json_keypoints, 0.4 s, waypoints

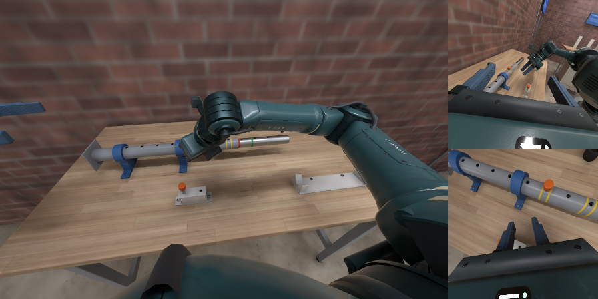R 447 -37 133, 51 25 -82, 44 -90 0, 34. L 442 262 294, 14 -99 -7, -99 -14 1, 110. Base. Camera 110 -24 429, 73 -21 -65, -28 -96 0
{"right": {"points": [386.0, -66.2, 232.0, 435.3, -12.2, 133.0, 459.0, -61.2, 133.0]}, "left": {"points": [425.9, 380.8, 302.2, 377.9, 253.2, 294.7, 506.7, 271.2, 293.1]}, "base": [0.0, 0.0, 0.000]}

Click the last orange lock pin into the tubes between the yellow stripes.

{"right": {"points": [318.2, -39.6, 211.5, 357.3, 22.3, 112.6, 389.0, -22.0, 112.4]}, "left": {"points": [425.9, 380.9, 302.4, 378.0, 253.3, 295.0, 506.7, 271.3, 293.3]}, "base": [-0.1, 0.0, 0.000]}
